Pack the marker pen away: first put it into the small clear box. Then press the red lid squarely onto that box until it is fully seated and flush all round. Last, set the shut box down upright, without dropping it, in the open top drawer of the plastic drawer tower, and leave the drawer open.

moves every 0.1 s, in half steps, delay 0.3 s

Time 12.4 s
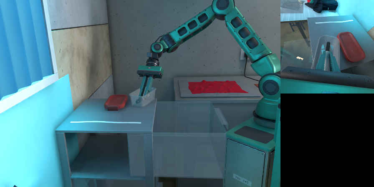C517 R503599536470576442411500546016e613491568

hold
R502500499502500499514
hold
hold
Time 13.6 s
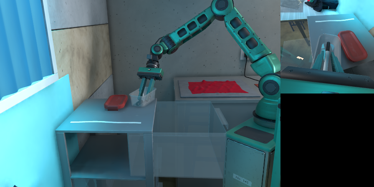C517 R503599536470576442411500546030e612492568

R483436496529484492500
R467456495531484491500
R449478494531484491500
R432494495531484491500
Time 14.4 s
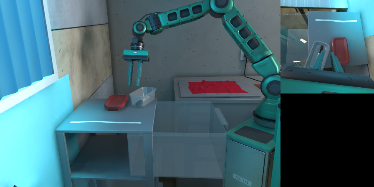C517 R491581535487594468404497528030e603489550

R438512494530484493500
R454520494525488493500
R476520495520492496500
R493518499512494497500
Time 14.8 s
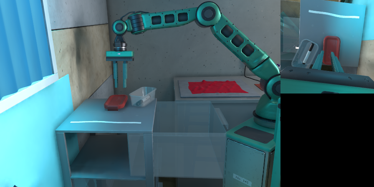C517 R475582534497599488401499516030e583500534

R501508497506496499500
R502504499
hold
hold
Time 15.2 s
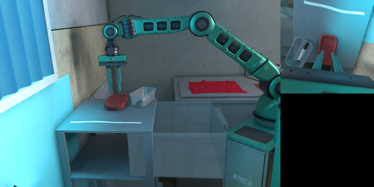C517 R470586533500600499400501509030e574508524

hold
R504506498500500500540
R504514498500500500540
R502518499500500500540
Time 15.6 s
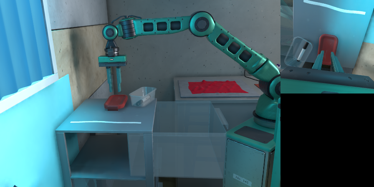C517 R470586534500600500400500509030e574509523

R502516499501500502540
R502518499501500502538
R504518498
R504518498
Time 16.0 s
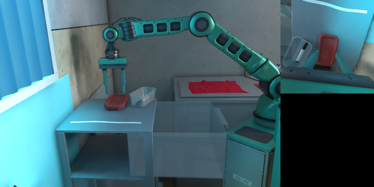C517 R470589534500600500400500509070e574509523

R504516498
R502518499
R502522499
R499522498
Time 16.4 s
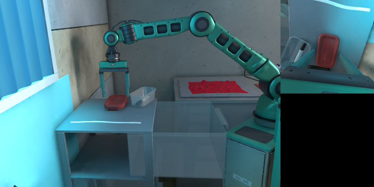C517 R470593534500600500400500509108e574509523

R497522499
R499524498
R501522497
R501510497
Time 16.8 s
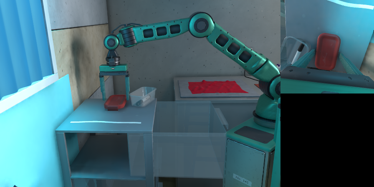C517 R470598534500600500400500509108e573509523

hold
hold
hold
R503498497500502500460
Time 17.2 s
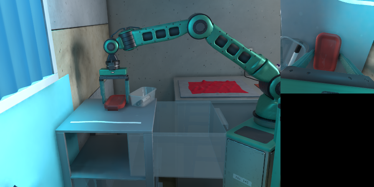C517 R470602534500600500400500509108e572511523

R503498497500502500460
R502498499500500500460
R502498499
R502498499500500500490
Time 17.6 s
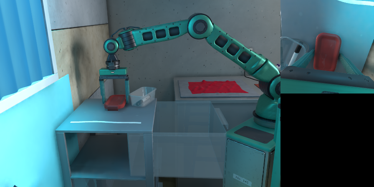C517 R470602534500600500401500510108e572511523

R503498497500500500490
R503488497500500500490
R503466497
R508440499503506501500
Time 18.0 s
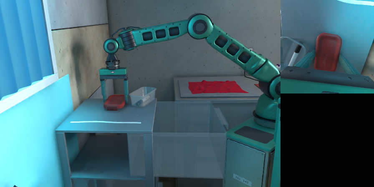C517 R470602534500600500401500510097e572511523

R516420497506518504500
R534420494509524505500
R558434492509528505500
R577460490509526505500
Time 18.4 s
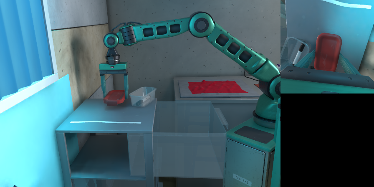C517 R470593534499600501401499513097e573509523

R587482490506524504500
R589496489506522504500
R588500492506520504500
R572502490505516502500
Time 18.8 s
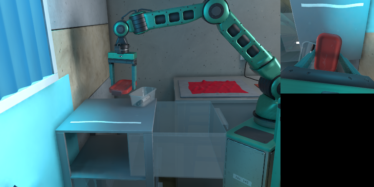C517 R482582533496600507405494532097e586495516

R556502493504512500500
R533500494504508498500
R516498497
hold
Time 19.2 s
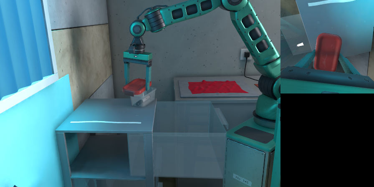C517 R499583532494599511411490544097e602484511

hold
hold
hold
R507504506
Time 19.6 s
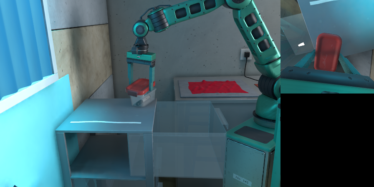C517 R502583531495599512412490546097e605482510

R510510513
R512514519
R512514519
R511510515
R509504511
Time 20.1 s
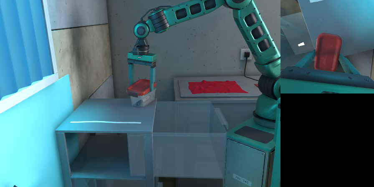C517 R503584534495599512412490546097e606482510

R506500508
R505498507499500503500
R503502503497500503500
R504504500493500503500
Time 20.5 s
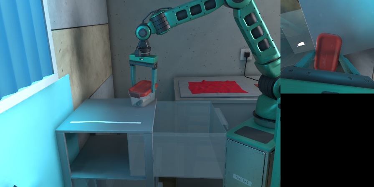C517 R505587537495599512412490546097e606481512

R502508499491500504500
R502506499492502506500e485508541
R499504498493500505500e482510534
R497500499496500502500
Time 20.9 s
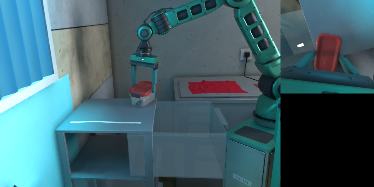C517 R505588538493599509412490546097e607481514

R497500497
R497500499
R498502501498500495500
R500504500495500489500
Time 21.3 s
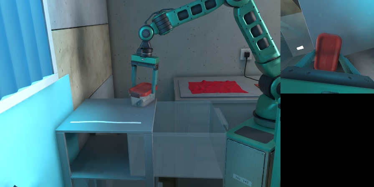C517 R505589538491599505412490547097e608480518

R502506499494500487500
R503508497495500489500
R503510497
R501512497497500499500
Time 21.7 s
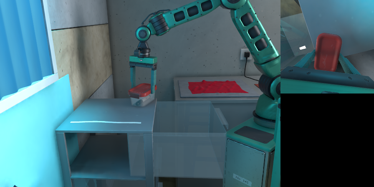C517 R504590538496600502412496547097e605482519

R501512497
R502516499500500500500
R502522499
R502528499
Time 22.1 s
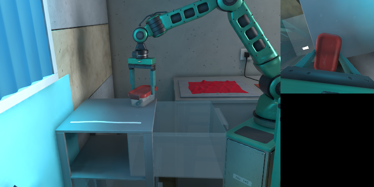C517 R504591538500600499412500547097e602484521

hold
hold
hold
hold
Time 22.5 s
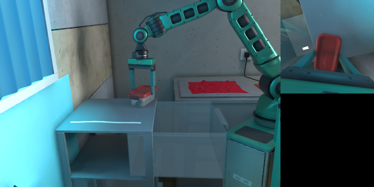C517 R504592538500600500412500547097e601484521

hold
hold
hold
hold
